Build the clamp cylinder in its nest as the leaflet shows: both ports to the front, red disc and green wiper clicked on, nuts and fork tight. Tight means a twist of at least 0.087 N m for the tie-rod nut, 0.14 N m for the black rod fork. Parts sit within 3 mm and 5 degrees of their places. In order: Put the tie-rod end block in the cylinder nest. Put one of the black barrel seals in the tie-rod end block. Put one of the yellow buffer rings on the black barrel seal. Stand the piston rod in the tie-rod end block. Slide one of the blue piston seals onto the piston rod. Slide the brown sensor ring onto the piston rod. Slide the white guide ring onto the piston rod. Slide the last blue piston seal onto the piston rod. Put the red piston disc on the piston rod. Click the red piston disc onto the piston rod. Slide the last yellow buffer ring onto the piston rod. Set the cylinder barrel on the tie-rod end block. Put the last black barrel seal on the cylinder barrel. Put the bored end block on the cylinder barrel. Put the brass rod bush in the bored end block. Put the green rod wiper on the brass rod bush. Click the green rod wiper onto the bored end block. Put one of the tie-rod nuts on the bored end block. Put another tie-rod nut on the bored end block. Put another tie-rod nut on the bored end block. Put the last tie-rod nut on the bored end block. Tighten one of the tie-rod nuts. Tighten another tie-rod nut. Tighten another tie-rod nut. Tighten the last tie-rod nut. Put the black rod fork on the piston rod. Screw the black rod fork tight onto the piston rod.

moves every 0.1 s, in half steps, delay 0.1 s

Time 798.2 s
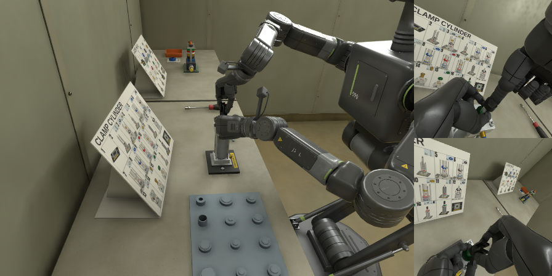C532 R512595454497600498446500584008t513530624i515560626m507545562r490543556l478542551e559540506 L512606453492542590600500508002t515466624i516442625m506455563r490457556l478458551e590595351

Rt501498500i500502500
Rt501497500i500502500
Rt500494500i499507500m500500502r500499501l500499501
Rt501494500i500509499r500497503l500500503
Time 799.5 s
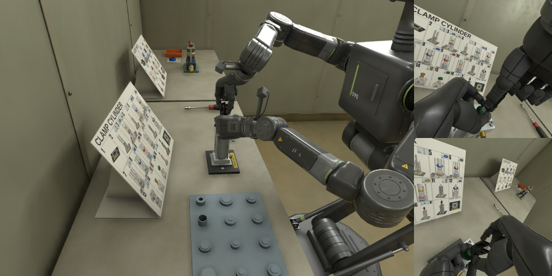C532 R512595454498600497449501586020t515523624i515571625m506544574r490540565l478540559e559540506 L512606453492542590600500508002t515466624i516442625m506455563r490457556l478458551e590595351

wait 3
R502498501500494500500
R502498501502460501500
R501498503501422503500e503486569
R502498505501400503500
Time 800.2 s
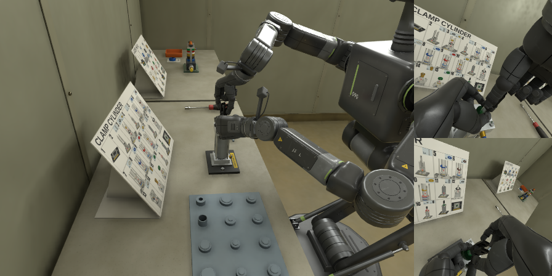C532 R512595454498600497440501580020t515523624i515571625m506544574r490540566l479539560e559540508 L512606453492542590600500508002t515466624i516442625m506455563r490457556l478458551e590595351

R502498505501396503500e509494595
R504498502503396503500
R502496501503396503500
R502498501501394503500e515526591
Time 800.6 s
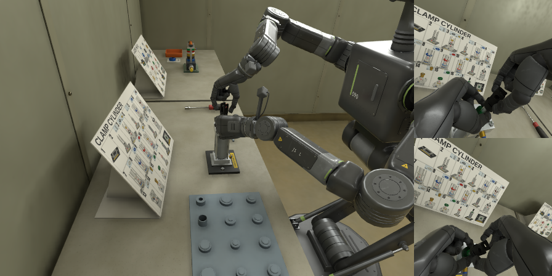C532 R512595454498600498403499522020t515523624i515571625m506544574r490540566l479539560e560538526 L512606453492542590600500509002t515466624i516442625m506455563r490457556l478458551e590595351

R502498501501396503500
R502498501501402503500
R502498501499406502500
R501496503499410502500
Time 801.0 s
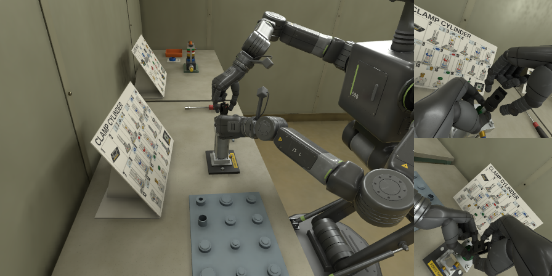C532 R512595454498600499412498453020t515523624i515571625m506544574r490540566l479539560e563544541 L512606453492542590600500509002t515466624i516442625m506455563r490457556l478458551e590595351

R499496502499412502500
R500498500501412503500
R501498498501408503500
R503498499501404503500
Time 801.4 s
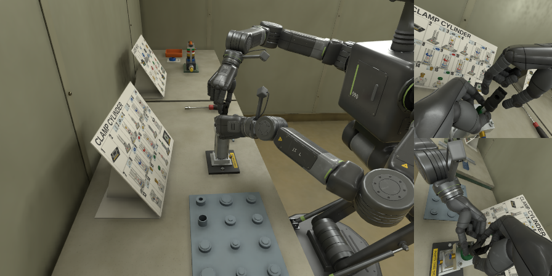C532 R512595454498600498456497410020t515523624i515571625m506544574r490540566l479539560e562553544 L512606453492542590600500509002t515466624i516442625m506455563r490457556l478458551e590595351

R503498499501400503500
R503500499501398503500
R503498499503394503500
R504498500503404503500e481488386
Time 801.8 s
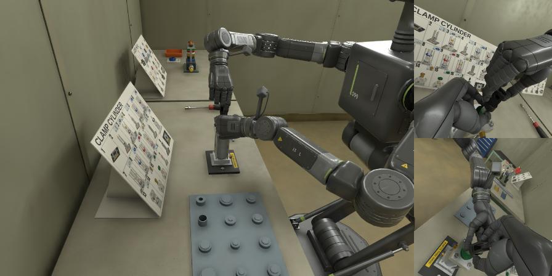C532 R512595454498600497523498403020t515523624i515571625m506544574r490540566l479539560e557561532 L512606453492542590600500509002t515466624i516442625m506455563r490457556l478458551e590595351

R506496501501438503500
hold
R503498503502496501500
Rt500503500i500498500
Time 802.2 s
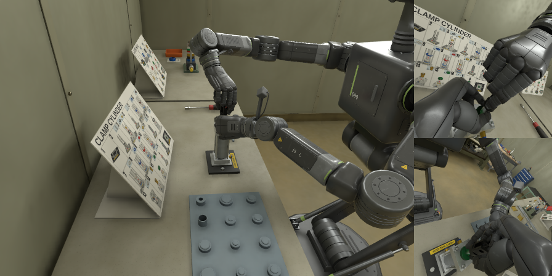C532 R512595454498600496563498423020t515523624i515571625m506544574r490540566l479539560e555560517 L512606453492542590600500508002t515466624i516442625m506455563r490457556l478458551e590595351

Rt500505500i500496500
Lt507467484
Rt500504500i500496500
Rt500504500i500496500
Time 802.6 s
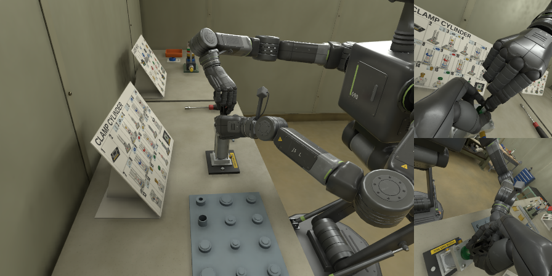C532 R512595454498600497564499423014t515527624i516568625m506544574r490540566l479539560e555560517 L512606453492542590600500509002t515466624i516442625m506455563r490457556l478458551e590595350

Ri500496500
Rt500504500i500496500
Rt500504500i500496500
Rt500499500i500495500
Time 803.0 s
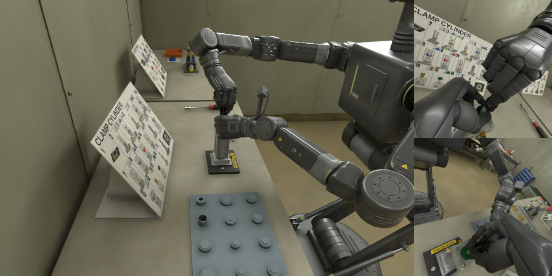C532 R512595454498600497563499423008t515530624i516564625m506544574r490540566l479539560e555559517 L512606453492542590600500509002t516466624i516442625m506455563r490457556l478458551e590595350

Rt500501499i500498499
Rt500506498i500495498m500500499r500500499l500500499
Rt501512497i501492497m500500497r500500497l500500497
Rt501513497i501490497l501500497
Rm500500497r500500497
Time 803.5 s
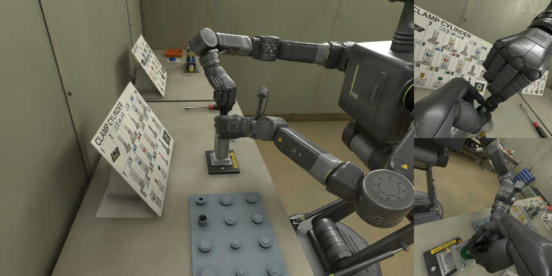C532 R512595454498600497563499423007t515531624i515562625m506544572r490540564l479539558e555560517 L512606453492542590600500509002t516466624i516442625m506455563r490457556l478458551e590595351

Rt501511497m500500497r500500497l501501497
Rm500500497
Rm500500497r500500497
Rm500500497r500500497l500500498
R502496501500508500500
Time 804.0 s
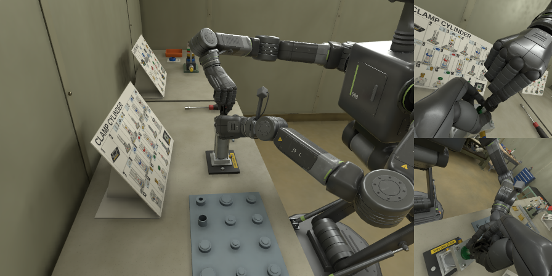C532 R512595454498600497563499423006t515532624i515562625m506544569r490540561l479540555e555559517 L512606453492542590600500508002t516466624i516442625m506455563r490457556l478458551e590595350

R502498501500544500500m500500497r500501497l500500498
R501498503498582499500
R502496505496602498500m500500497l500501499e522500612
R503496503496604498500
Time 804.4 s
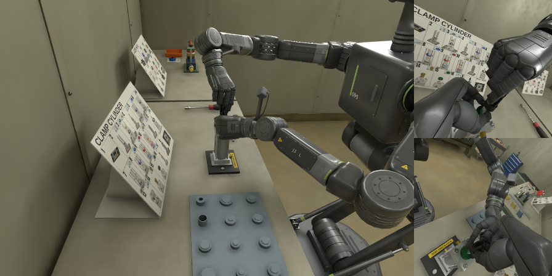C532 R512595454497600498539500408006t515532624i515562625m506544565r490540557l479540552e556561527 L512606453492542590600500508002t516466624i516442625m506455563r490457556l478458551e590595350

R504496502496600498500t501510497m500501498r499501499l500501499
R503498499494596498500e526462557
R503498499494592498500
R503496499496590498500r500502499l500501499
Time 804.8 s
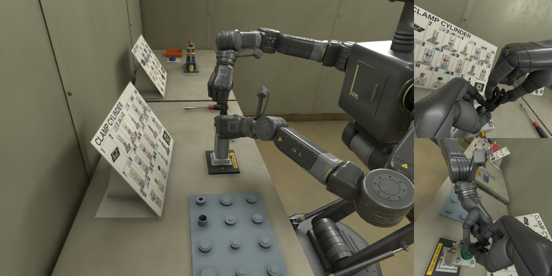C532 R512595454498600498471498404007t515532624i515562625m506545563r490541556l478541551e561556543 L512606453492542590600500508002t516466624i516442625m506455563r490457556l478458551e590595350

R504498500497588497500
R503496499497588497500e496480483 Le497500501
R502496501497592497500
R502498501498600499500
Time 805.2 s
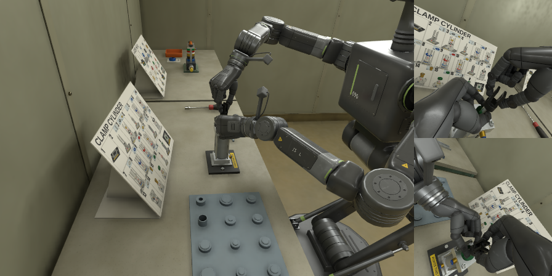C532 R512595454498600498421497439007t514532624i515562625m506545563r490543556l478542551e563548544 L512606453492542590600500508002t516466624i516442625m506455563r490457556l478458551e590595351

R503496499498604499500
R503496499499606497500e481474412
R503496499499606497500
R502496501499606497500e490474400
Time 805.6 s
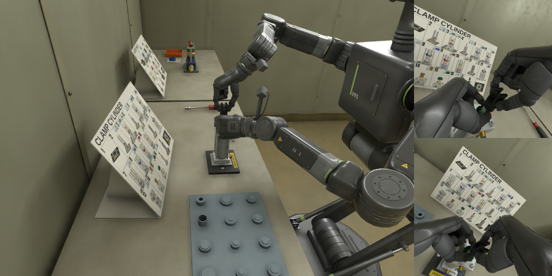C532 R512595454498600497400498505007t513532624i515562625m506545563r490543556l478542550e560543532 L512606453492542590600500508002t516466624i516442625m506455563r490457556l478458551e590595350

R502496501499606497500
R502496501500606496500t504511497
R504498500500592496500t503507498i501494498e500502409
R504498502499558497500t501502500i500499500
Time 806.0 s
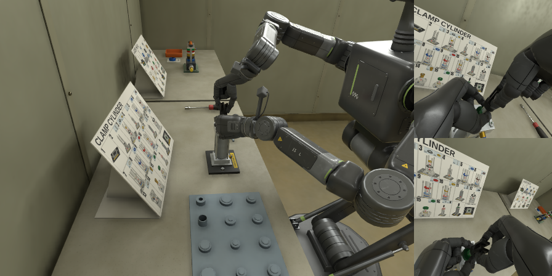C532 R512595454497600497429500570007t513531624i515561625m506545563r490543556l478542550e558541512 L512606453492542590600500508002t516465624i516442625m506455563r490457556l478458551e589595351

R504496502t500499500i500501500
Rt501499500i500501500
Rt501498500i500502500
Rt501498500i500503500
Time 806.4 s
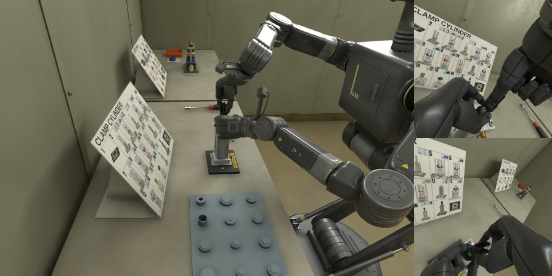C532 R512595454497600497449501586010t512529624i515563625m506545563r490543556l478542550e559541506 L512606453492542590600500508002t516466624i516442625m506455563r490457556l478458551e590595351

Rt501494500i500506500m500500502r500499502l500499501
Ri499506500m500497504r500497503l501497503
Rt502496500i500505500m500499506r500498506l500498504
Rm500500506r500499504l501498506
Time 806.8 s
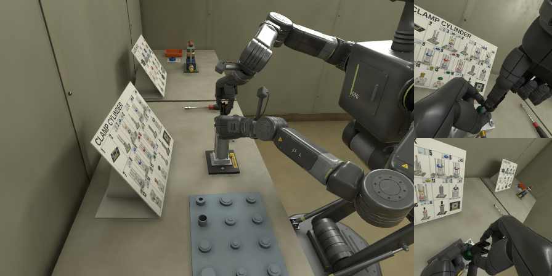C532 R512595454498600497449501586017t514525624i515568625m506544564r490542557l478541552e559541506 L512606453492542590600500508002t516466624i516442625m506455563r490457556l478458551e590595351

Ri500501500m500500506r500500503
Rm500500505r500500502l501500504
Rr500500502l500500502
Rm500500502r500500502l500500502
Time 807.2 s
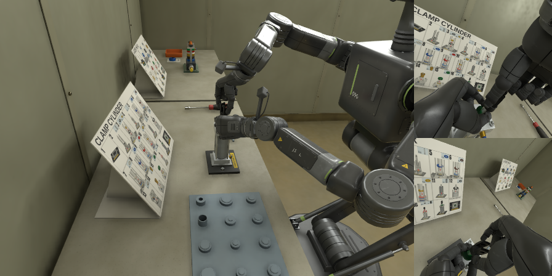C532 R512595454498600497448501586019t515523624i515571625m506543572r490541562l479539557e559541505 L512606453492542590600500509002t516466624i516442625m506455563r490457556l478458551e590595351

Rr500500502 Lt505467484
Rm500500501r500500502
Rr500500502
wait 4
R503500503500494500500
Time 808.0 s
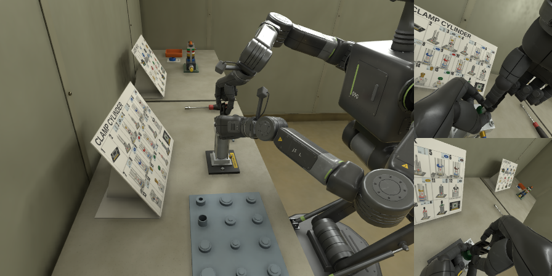C532 R512595454498600497448501586019t515523624i515571625m506543574r490540566l478539559e559541505 L512606453492542590600500509002t515466624i516442625m506455563r490457556l478458551e590595351

R503500503502460501500
R501498503501422503500
R503496503501400503500e506488592
R503498503501396503500
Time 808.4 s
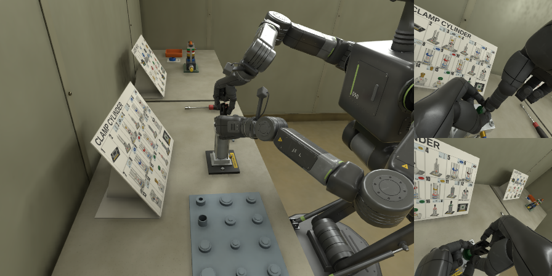C532 R512595454498600498428500569019t515523624i515571625m506543574r490540566l478539559e559540512 L512606453492542590600500508002t515466624i516442625m506455563r490457556l478458551e590595351

R503498503501394503500e512504594
R502496501501394503500
R502496501501396503500
R502498501501396503500e515536578
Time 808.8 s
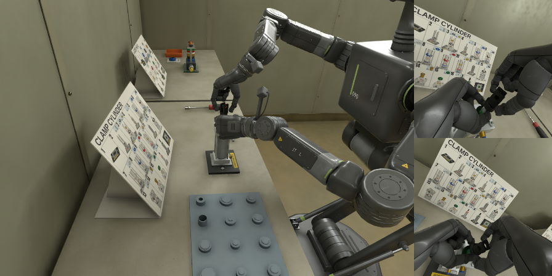C532 R512595454498600498400498503019t515523624i515571625m506543574r490540566l478539559e561540531 L512606453492542590600500509002t515466624i516442625m506455563r490457556l478458551e590595351

R501500503500400504500
R501498503500404504500
R500496500499408502500e501540524
R500498500500412500500
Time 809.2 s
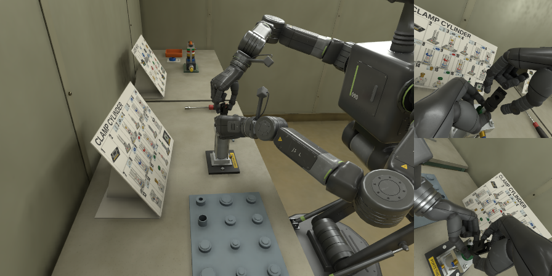C532 R512595454497600498422497437019t515523624i515571625m506543574r490540566l478539559e563547544 L512606453492542590600500509002t515466624i516442625m506455563r490457556l478458551e589595350

R500498500501412503500
R502498501501408503500
R503498499501404503500
R503500499501400503500
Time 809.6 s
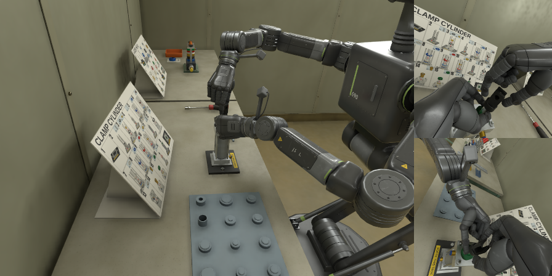C532 R512595454498600498474497404019t515523624i515571625m506543574r490540566l478539559e561556543 L512606453492542590600500509002t515466624i516442625m506455563r490457556l478458551e589595350

R503500499503396503500
R503498499503394503500
R505496498503404503500
R504498500502440501500
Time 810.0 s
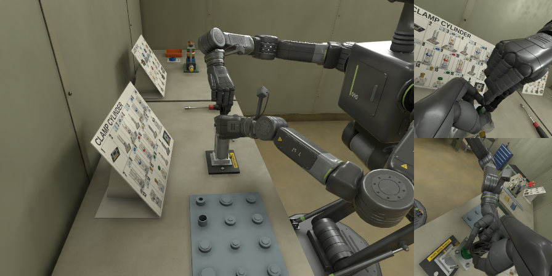C532 R512595454498600497543498410019t515523624i515571625m506543574r490540566l478539559e556561525 L512606453492542590600500509002t515466624i516442625m506455563r490457556l478458551e589595350

R504498502502476501500
hold
Rt500503500i500497500
Rt500505500i500496500
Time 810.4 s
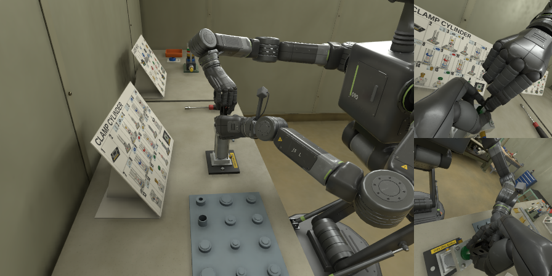C532 R512595454498600497566499425019t515523624i515571625m506543574r490540566l478539559e555560515 L512606453492542590600500508002t515466624i516442625m506455563r490457556l478458551e589595350

Ri500496500
Rt500504500i500496500
Rt500504500i500496500
Ri500495500
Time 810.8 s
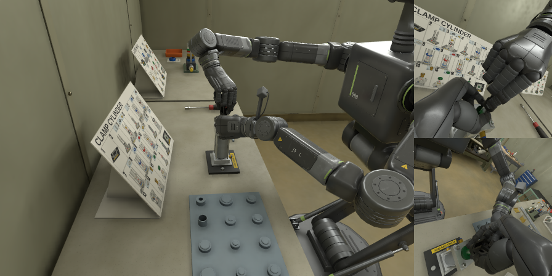C532 R512595454498600497566499425012t515528624i515567625m506543574r490540566l478539559e555560515 L512606453492542590600500509002t515466624i516442625m506455563r490457556l478458551e589595350

Rt500504500i500495500
Rt500504500i501495500
Rt500503499i501496499
Rt501511496i502488496m500500498r500500498l501500498
Rt502519493i503481492m500500497r500500497
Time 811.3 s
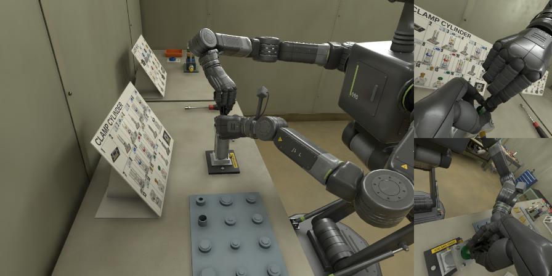C532 R512595454498600497566499425007t515531624i516563626m506543574r490540566l478539559e555560515 L512606453492542590600500509002t515466624i516442625m506455563r490457556l478458551e589595350

Rt502520493i503480492l501501497
R504496502t502520493m500500497r500500497
Rm500500497r500500497l501500497
Rm500500497l500500498
Rm500500497r500500497l500500498
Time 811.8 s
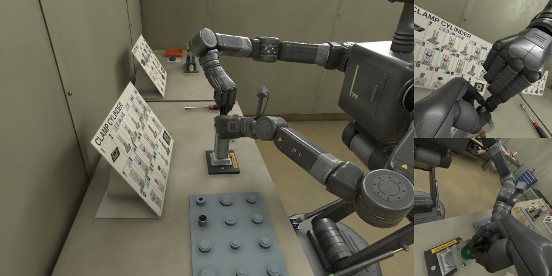C532 R512595454498600497566499425006t515532624i516561625m507544570r490540562l479540556e555560515 L512606453492542590600500508002t515466624i516442625m506455563r490457556l478458551e589595350

Rm500500497l500500498
hold
R502496501500508500500m500500497r500501498l500501498e503494508
R502498501500548500500e505500559
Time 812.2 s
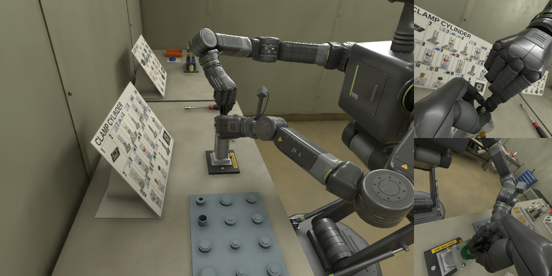C532 R512595454498600497566499425006t515532624i515561625m507544566r490540559l479540553e555560515 L512606453492542590600500508002t515466624i516442625m506455563r490457556l478458551e589595350

R503498503498580499500
R504502506496576498500t502520493m500501498r499501498l500501499
R503504503496554498500
R503504499498540499500
